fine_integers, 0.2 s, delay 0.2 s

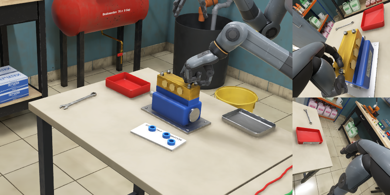R 480 -175 263, 0 0 -100, 100 0 0, 96, tips 17 -13 122, 29 106 123, 6 107 125, -18 107 121. L 477 258 141, -1 0 -100, -100 6 1, 8, tips 16 -29 107, 25 -62 110, 6 -44 70, -13 -40 62. Base. Camera 635 1745 787, 0 -90 -43, -100 -3 5
47962,-17453,26303,-22212,-22212,-2,9600,1686,-1269,12194,2906,10595,12350,560,10699,12462,-1797,10678,12109,47694,25799,14076,21464,-22848,-43,781,1582,-2873,10709,2532,-6226,10959,560,-4382,6986,-1321,-4038,6220,0,0,0

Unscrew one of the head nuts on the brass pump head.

47993,-17450,26291,-22215,-22208,5,9600,1682,-1267,12195,2905,10594,12350,560,10697,12462,-1797,10677,12109,47919,25524,14145,10492,-29528,-20,586,1754,-3134,10711,2559,-6083,10877,560,-4373,7496,-1316,-4030,6628,3,0,-4
